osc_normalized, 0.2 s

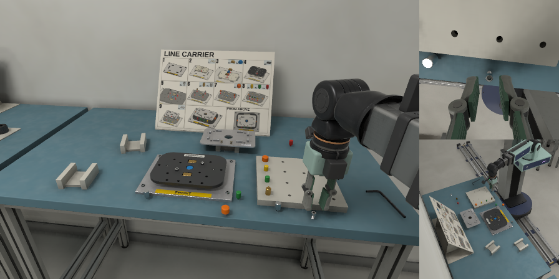R 221 -493 897, 0 0 -100, -99 -17 0, 24. Base. Camera 385 -22 1279, 12 -88 -46, -99 -14 0

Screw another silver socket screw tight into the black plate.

[-0.001, 0.000, -0.057, 0.000, 0.000, 0.000, 0.50, 0.000, 0.000, 0.000]
